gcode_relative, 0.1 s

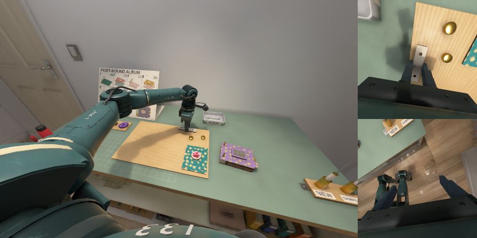R 304 -372 251, 0 0 -100, 0 -100 0, 110. L 574 249 21, -1 -1 -100, -98 -22 1, 23. Base. Head 29 36. Camera 106 43 453, 71 39 -59, 49 -87 0

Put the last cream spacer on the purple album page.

T2 G91 G1 X-0.7 Y-1.0 Z9.3 A0.1 B-0.2 C0.5 S0.0
